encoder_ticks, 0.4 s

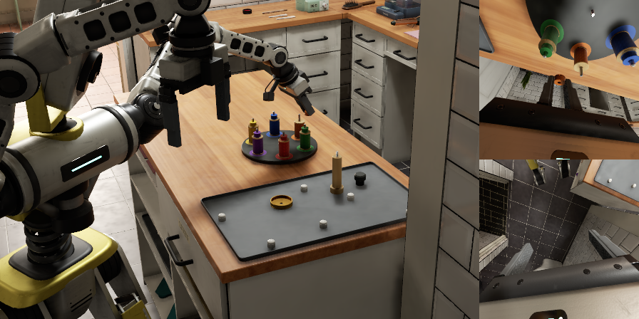R joints 152 -6 -131 51 -18 105 -137, 404 5 432, 0 0 -100, 0 100 0, 110. L joints 41 124 -90 68 135 -35 -3, 96 823 117, 23 45 -86, -90 44 0, 19. Torso joints 390. Base. Camera 1071 -747 848, -56 71 -43, 80 60 -5
3781,1980,560,2633,1849,3242,485,110,2514,3457,1029,2823,3586,1650,2013,19,390,0,0,2048

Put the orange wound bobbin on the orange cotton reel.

3781,1979,560,2633,1848,3242,485,110,2602,3460,972,2755,3602,1605,1928,14,390,0,0,2048
